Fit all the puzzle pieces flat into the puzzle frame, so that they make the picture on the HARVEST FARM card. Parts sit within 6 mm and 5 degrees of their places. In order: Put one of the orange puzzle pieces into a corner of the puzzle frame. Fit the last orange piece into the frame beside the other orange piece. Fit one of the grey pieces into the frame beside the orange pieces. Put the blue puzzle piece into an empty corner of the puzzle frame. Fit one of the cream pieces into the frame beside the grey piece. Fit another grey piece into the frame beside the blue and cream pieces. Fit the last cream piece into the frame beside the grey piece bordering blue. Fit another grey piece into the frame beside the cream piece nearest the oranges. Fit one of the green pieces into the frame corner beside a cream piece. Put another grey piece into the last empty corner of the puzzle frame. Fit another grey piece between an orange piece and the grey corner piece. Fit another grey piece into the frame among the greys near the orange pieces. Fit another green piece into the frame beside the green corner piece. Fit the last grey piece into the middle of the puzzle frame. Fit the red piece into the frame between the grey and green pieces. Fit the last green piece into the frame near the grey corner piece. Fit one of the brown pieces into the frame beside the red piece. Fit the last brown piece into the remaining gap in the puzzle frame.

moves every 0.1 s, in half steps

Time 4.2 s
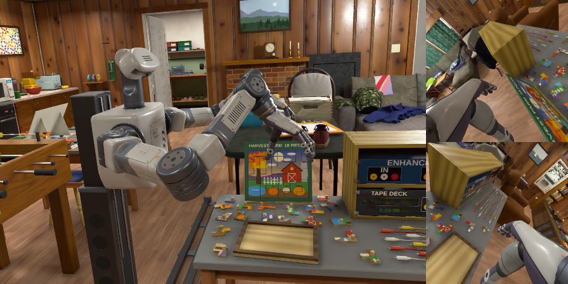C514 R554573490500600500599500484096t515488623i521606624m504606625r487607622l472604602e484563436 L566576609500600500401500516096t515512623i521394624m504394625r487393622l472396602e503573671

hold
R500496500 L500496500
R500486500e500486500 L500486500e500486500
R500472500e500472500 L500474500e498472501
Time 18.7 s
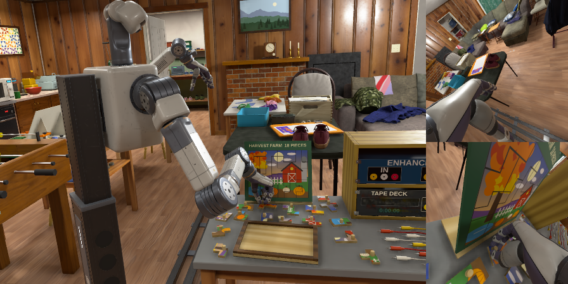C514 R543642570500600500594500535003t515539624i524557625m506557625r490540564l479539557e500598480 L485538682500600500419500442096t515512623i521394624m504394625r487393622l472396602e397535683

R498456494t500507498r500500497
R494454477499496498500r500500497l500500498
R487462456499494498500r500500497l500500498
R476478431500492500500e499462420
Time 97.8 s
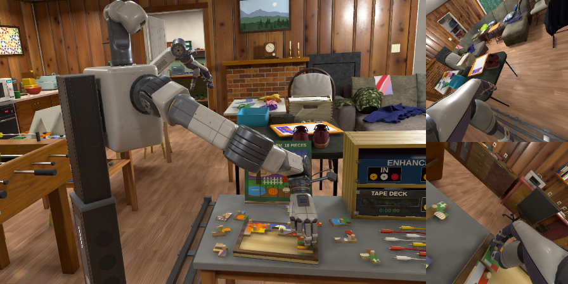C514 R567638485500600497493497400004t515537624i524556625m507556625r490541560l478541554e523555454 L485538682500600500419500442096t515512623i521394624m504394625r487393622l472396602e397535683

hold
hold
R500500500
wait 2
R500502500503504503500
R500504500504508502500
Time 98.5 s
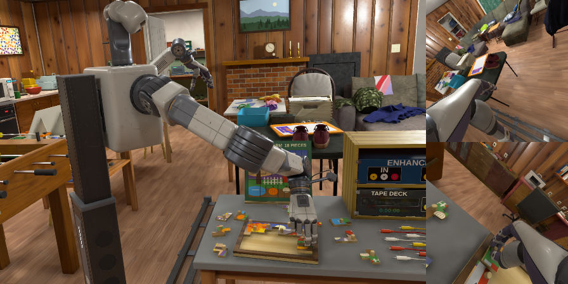C514 R567638485500600498492498400004t515537624i524556625m507556625r490541560l478541554e523556454 L485538682500600500419500442096t515512623i521394624m504394625r487393622l472396602e397535683

R500506500504506502500t500504499r500501500
R500508500
R500510500
R500510500
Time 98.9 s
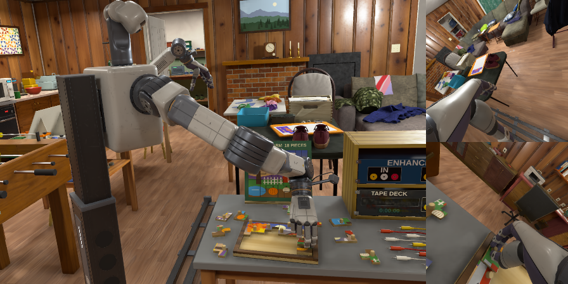C514 R567640485499600499490499401004t515537624i524556625m507556625r490542560l478541554e523556454 L485538682500600500419500442096t515512623i521394624m504394625r487393622l472396602e397535683

R503508500
R504506499
R504506499
R503504500
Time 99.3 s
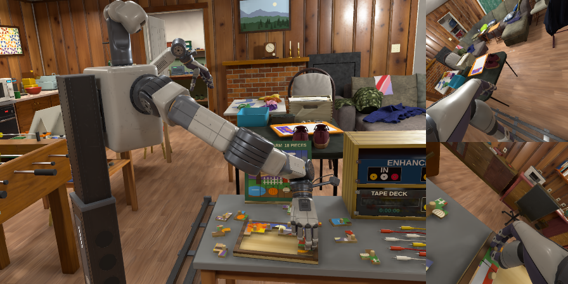C514 R568641485499600499490499401004t515537624i524556625m507556625r490542560l478541554e523557455 L485538682500600500419500442096t515512623i521394624m504394625r487393622l472396602e397535683

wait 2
R500502500t500503499i500499499m500498499
Rt500501500i500500501m500499500
R500504500t500498500i500502500m500502500
R502502499t500495500i500504500m500504500
R500498500
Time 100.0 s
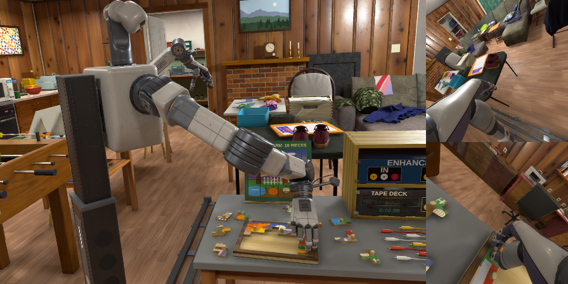C514 R568641485499600499490499401009t515535624i524559625m507559625r490542560l478541554e523558455 L485538682500600500419500442096t515512623i521394624m504394625r487393622l472396602e397535683

R500490500m500503500
R500472500m500502500r500500501l500500501
R500456500t500498500i500503500m500503500r500499503l500500502
R500446500502500499500r500498503l500500503
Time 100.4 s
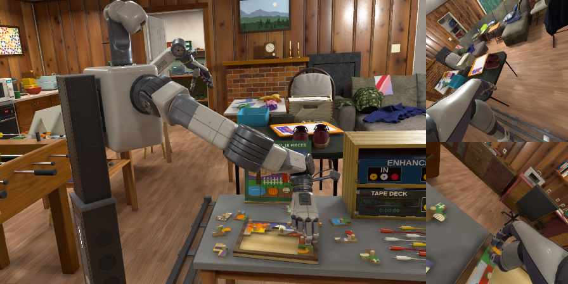C514 R568635485499600499490499401015t515532624i524562625m507562625r490541562l478540555e523555453 L485538682500600500419500442096t515512623i521394624m504394625r487393622l472396602e397535683

R499446498r500498503l500500502
R500460500r500500502l500500502
R500478500500500500500r500500502
R502490499r500500502
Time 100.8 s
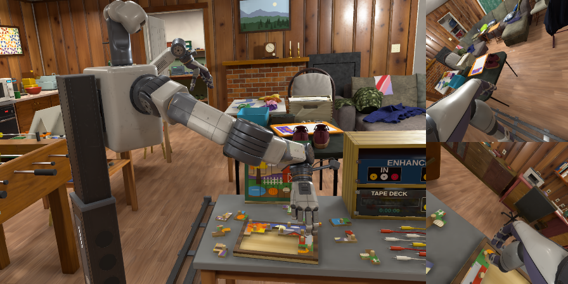C514 R568628485500600500490500401017t515531624i524563625m507563625r490540564l478540558e523550451 L485538682500600500419500442096t515512623i521394624m504394625r487393622l472396602e397535683

R502496499r500500502l501500501
hold
Rl501499501
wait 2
Rl500499501 B498498500
B491491500
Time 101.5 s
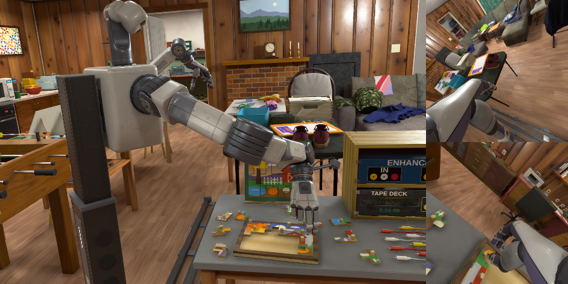C514 R568627484500600500490500401017t515531624i524563625m507563625r490540566l479539559e522550450 L485538682500600500419500442096t515512623i521394624m504394625r487393622l472396602e397535682

B481481500
B471471501
B463463501
B459458501
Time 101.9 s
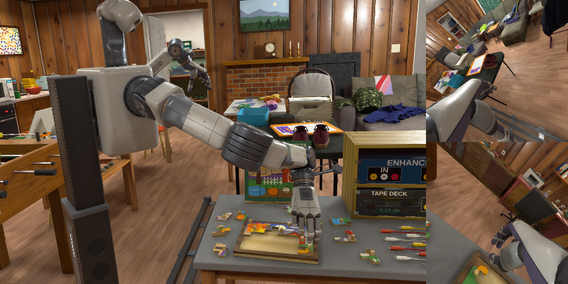C514 R566627470500600500490500400017t515531624i524563625m507563625r490540566l479539560e520550436 L482538667500600500419500442096t515512623i521394624m504394625r487393622l472396602e394535667

R499500498 B456455501
B456455501
B459459501
B464464501
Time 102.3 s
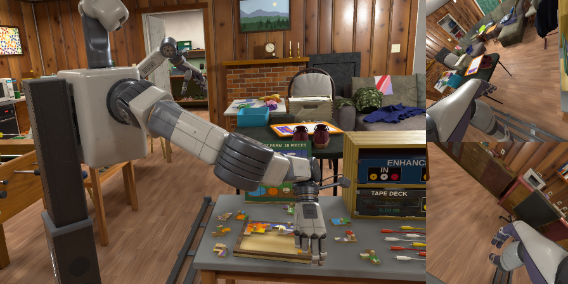C514 R562627444500600500490500400017t515531624i524563625m507563625r490540566l479539560e516550410 L478538641500600500419500442096t515512623i521394624m504394625r487393622l472396602e389535641

B472471501
B480480501
B490491501
hold
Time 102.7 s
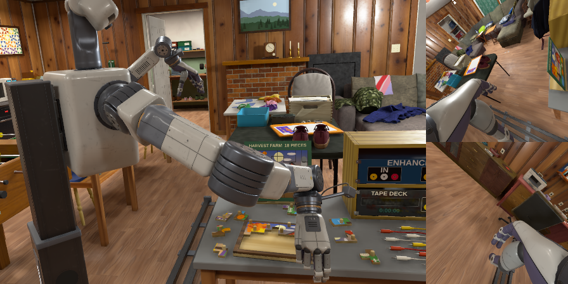C514 R560627431500600500491500400017t515531624i524563625m507563625r490540566l479539560e515550397 L475538628500600500419500441096t515512623i521394624m504394625r487393622l472396602e387535628

hold
hold
hold
hold
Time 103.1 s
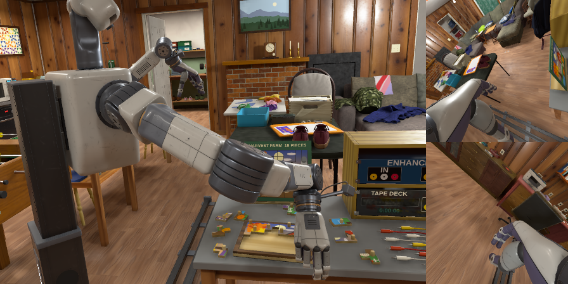C514 R560627432500600500491500400017t515531624i524563625m507563625r490540566l479539560e515550398 L475538629500600500419500441096t515512623i521394624m504394625r487393622l472396602e387535629

hold
hold
hold
R502500506500498500500
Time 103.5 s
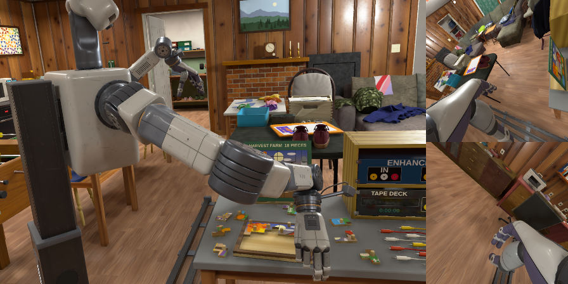C514 R560627432500600500491500400017t515531624i524563625m507563625r490540566l479539560e515550398 L475538629500600500419500441096t515512623i521394624m504394625r487393622l472396602e387535629

R506502510500492500500
R516504531500482500500
R525504552500474500500
R533506574500468500500
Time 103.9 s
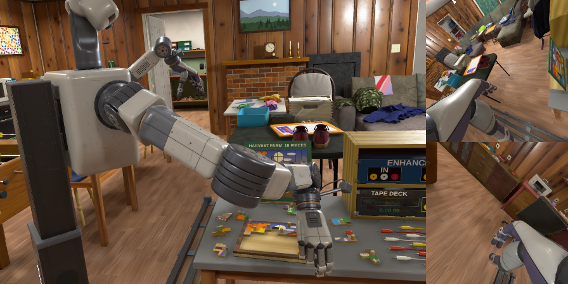C514 R563628438500600500502500400017t515531624i524563625m507563625r490540566l479539560e516554401 L475538629500600500419500441096t515512623i521394624m504394625r487393622l472396602e387535629

R538506583500466500500
R542508590500462500500
R545506588499462498500
R542508588500464497500
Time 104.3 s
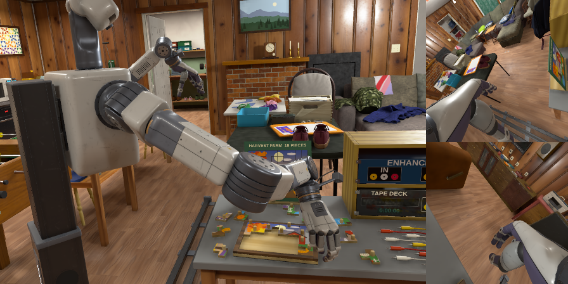C514 R572629456499600499528500404017t515531624i524563625m507563625r490540566l479539560e521561413 L475538629500600500419500441096t515512623i521394624m504394625r487393622l472396602e387535629

R543506589502464499500e523516562
R542506588500464500500e523512562
R542506588500464500500e521510563
R540508589502464499500
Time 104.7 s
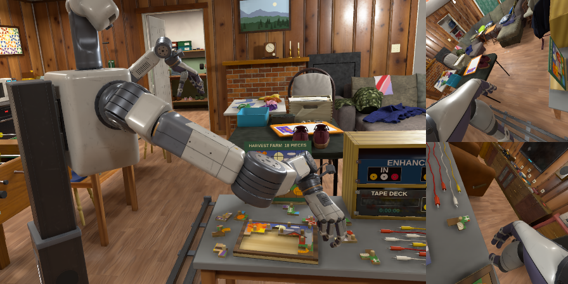C514 R581631474499600499552500415017t515531624i524563625m507563625r490540566l479539560e526565427 L475538629500600500419500441096t515512623i521394624m504394625r487393622l472396602e387535629

R542506588502464499500
R543506589502462499500
R543506589500462497500
R540508589500464497500
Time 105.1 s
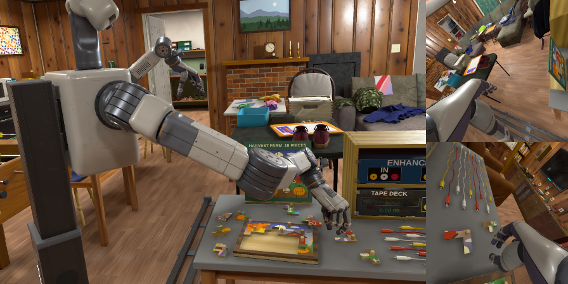C514 R590632493500600500573500432017t515531624i524563625m507563625r490540566l479539560e529566441 L475538629500600500419500441096t515512623i521394624m504394625r487393622l472396602e387535629

R540508589500464500500
R542506588500464500500e508492575
R542506588502464499500e505488574
R542506588502464499500
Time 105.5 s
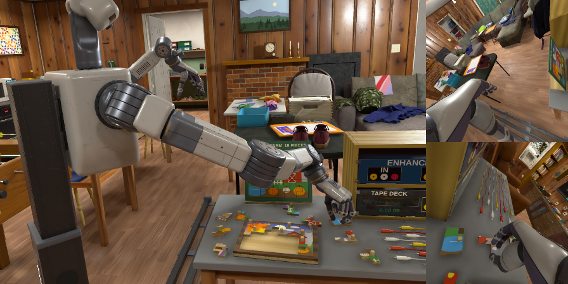C514 R598633509500600499587500450017t515531624i524563625m507563625r490540566l479539560e530565456 L475538629500600500419500441096t515512623i521394624m504394625r487393622l472396602e387535629

R539508584502464499500
R532508570502468499500
R526508553502474499500
R516510531500482500500
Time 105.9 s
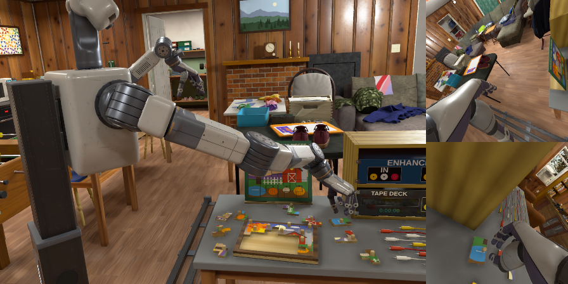C514 R606635527500600500597500475017t515531624i524563625m507563625r490540566l479539560e529564472 L475538629500600500419500441096t515512623i521394624m504394625r487393622l472396602e387535629

R507512515
R501518502
R500520500502500499500
R500516497
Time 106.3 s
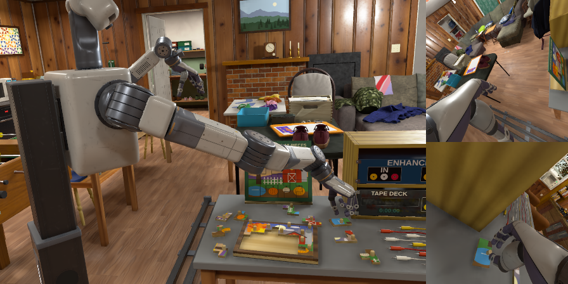C514 R607638528500600500598500479017t515531624i524563625m507563625r490540566l479539560e527564476 L475538629500600500419500441096t515512623i521394624m504394625r487393622l472396602e387535629

R500508500
hold
hold
R500500500
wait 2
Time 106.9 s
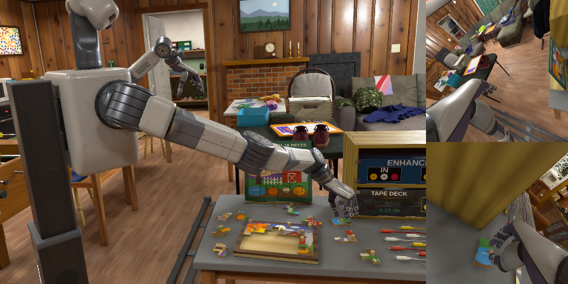C514 R607639528500600500598500479017t515531624i524563625m507563625r490540566l479539560e527565476 L475538629500600500419500441096t515512623i521394624m504394625r487393622l472396602e387535629

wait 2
R500506500
R500512497
R500520497
R502522499t500504500i500496500m500495500
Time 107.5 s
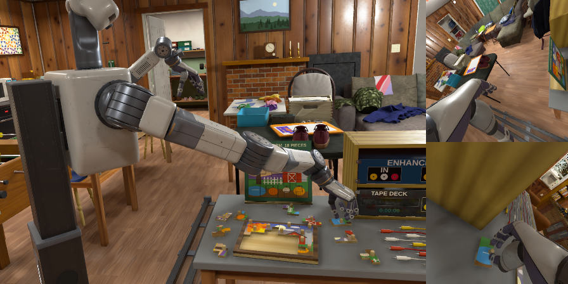C514 R607641528500600500598500479017t515531624i524563625m507563625r490540566l479539560e526565478 L475538629500600500419500441096t515512623i521394624m504394625r487393622l472396602e387535629

R498518501
R498510501t500504500i500496500m500494500
Rt500504500i500495500m500494500
R500502500t500504500m500494500
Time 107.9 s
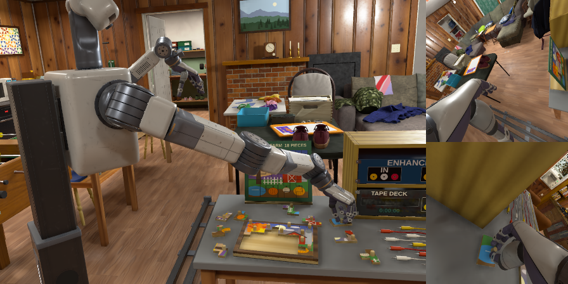C514 R607644528500600500598500479008t515535624i524558625m507557626r490540566l479539560e525566480 L475538629500600500419500441096t515512623i521394624m504394625r487393622l472396602e387535629

Rt500504500i500495500m500494499
Rt500499500i500495500m499500499
Rt500501500i500498500m499498499
Rt500506498i499499499m499496498r500500499l500500499
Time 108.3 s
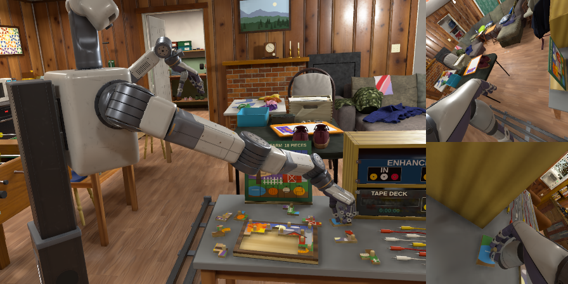C514 R607644528500600500598500479005t515534625i524554626m506555626r490540566l479539560e525566480 L475538629500600500419500441096t515512623i521394624m504394625r487393622l472396602e387535629

Rt501508498r500500497l501500497
R500502500i499499499m500496499
Ri499498499r500500497
Rt500506498i499497499r500500497l500501498
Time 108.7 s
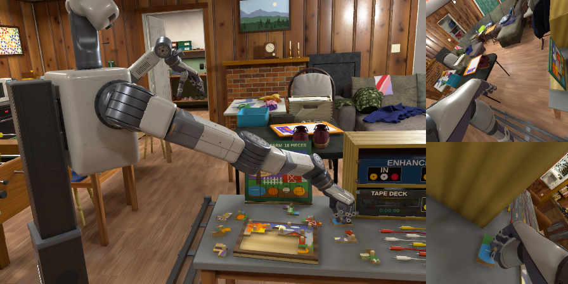C514 R607644528500600500598500479004t516536625i524556625m506554626r490540563l479539557e525566480 L475538629500600500419500441096t515512623i521394624m504394625r487393622l472396602e387535629

hold
hold
R501494502r500501499l500501499
R500486500
R497468500500498500500
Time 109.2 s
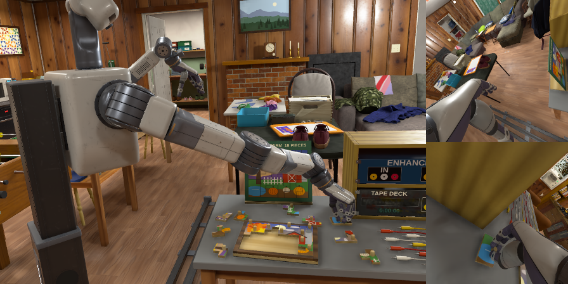C514 R607643528500600500598500479003t516536624i523555625m506554626r490540561l478541555e525566479 L475538629500600500419500441096t515512623i521394624m504394625r487393622l472396602e387535629

R495454497500494500500
R480452491501486502500
R459462482501476502500t499506498r500501499e525494396
R439480473500468500500
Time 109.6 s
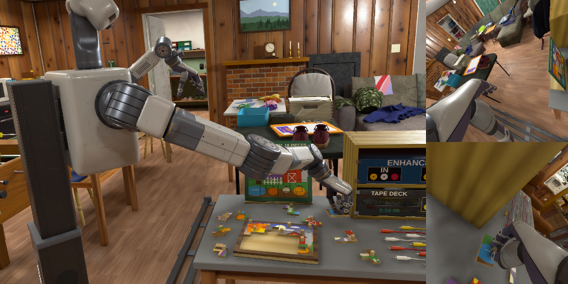C514 R602634527500600500599500488003t516536624i523555625m506554626r490541560l478541555e530565463 L475538629500600500419500441096t515512623i521394624m504394625r487393622l472396602e387535629

R426494468500464500500t499507498m500496498l500500499
R418500464501460502500t499508498i500496499r500501499
R416500466501460502500r500501498l500500498
R418502467501460502500
